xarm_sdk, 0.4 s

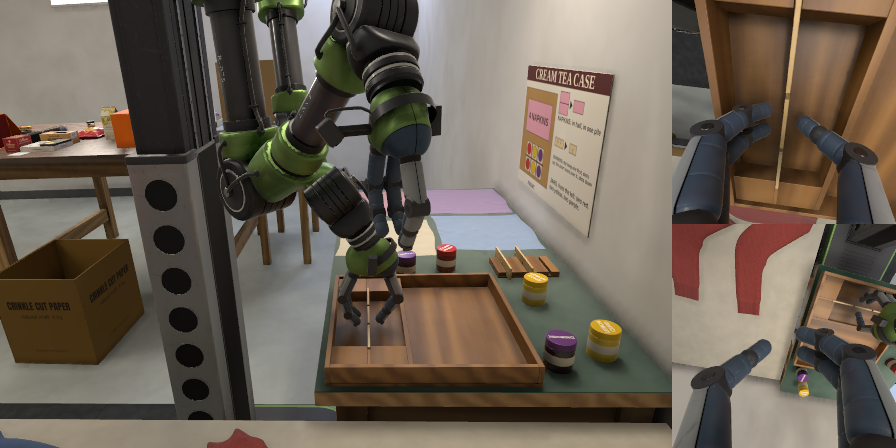R 318 -471 295, 0 0 -100, -31 95 0, 25, tips 0 -22 146, 12 21 147, -12 21 147. L 283 -230 32, -7 0 -100, 100 0 -7, 26, tips 0 22 145, 12 -21 146, -12 -21 146. Base. Camera 279 -957 487, -6 93 -35, 100 5 -5
right.set_servo_cartesian([317.6, -471.0, 294.6, 179.9, 0.2, -162.2])
right.set_gripper_position(172)
right.move_thumb(0.0, -22.0, 145.6)
right.move_index(11.5, 20.6, 146.7)
right.move_middle(-11.5, 20.6, 146.7)
left.set_servo_cartesian([282.9, -229.8, 32.1, -175.8, 0.0, 89.9])
left.set_gripper_position(174)
left.move_thumb(0.0, 21.9, 145.1)
left.move_index(11.5, -20.8, 146.1)
left.move_middle(-11.5, -21.1, 146.2)
base.move(0.0, 0.0, 0.0)

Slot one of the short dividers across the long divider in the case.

right.set_servo_cartesian([317.6, -471.0, 294.5, 180.0, 0.2, -162.2])
right.set_gripper_position(176)
right.move_thumb(0.0, -22.6, 146.0)
right.move_index(11.5, 20.9, 146.8)
right.move_middle(-11.5, 20.9, 146.8)
left.set_servo_cartesian([282.7, -230.4, 67.1, -175.8, 0.0, 89.9])
left.set_gripper_position(175)
left.move_thumb(0.0, 22.0, 145.1)
left.move_index(11.5, -20.9, 146.0)
left.move_middle(-11.5, -20.6, 146.1)
base.move(0.1, 0.0, 0.0)
